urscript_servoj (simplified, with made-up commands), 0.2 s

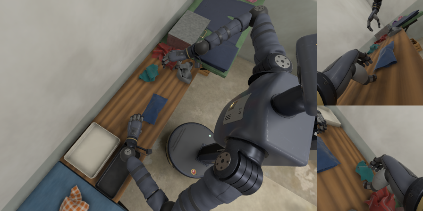R joints 92 67 -113 126 31 -34 62, 502 -187 153, 22 13 -97, 84 48 26, 50, tips 15 14 124, 22 79 125, 4 79 125, -13 80 122, -28 81 109. L joints 11 48 -30 92 123 -46 -87, 479 175 34, 22 -55 -81, -30 75 -59, 39, tips 15 -20 124, 21 -74 125, 4 -74 125, -13 -75 122, -28 -76 109. Torso joints 715. Base. Camera 311 347 876, 14 -35 -92, -85 -52 7
right: servoj([1.6024, 1.1685, -1.9741, 2.1950, 0.5415, -0.5881, 1.0737])
right: rq_move(123)
right: set_thumb([0.015, 0.014, 0.124])
right: set_index([0.022, 0.079, 0.125])
right: set_middle([0.004, 0.079, 0.125])
right: set_ring([-0.013, 0.080, 0.122])
right: set_little([-0.028, 0.081, 0.109])
left: servoj([0.2003, 0.8371, -0.5231, 1.6096, 2.1521, -0.8052, -1.5176])
left: rq_move(151)
left: set_thumb([0.015, -0.020, 0.124])
left: set_index([0.021, -0.074, 0.125])
left: set_middle([0.004, -0.074, 0.125])
left: set_ring([-0.013, -0.075, 0.122])
left: set_little([-0.028, -0.076, 0.109])
set_torso([0.715])
set_base([0.000, 0.000, 0.0000])

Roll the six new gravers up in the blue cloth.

right: rq_move(122)
right: set_index([0.021, 0.079, 0.125])
right: set_little([-0.028, 0.082, 0.109])
left: servoj([0.2175, 0.8190, -0.5323, 1.5893, 2.1491, -0.8312, -1.5267])
left: set_thumb([0.015, -0.020, 0.125])
left: set_ring([-0.013, -0.074, 0.122])
set_base([0.000, 0.000, -0.0002])
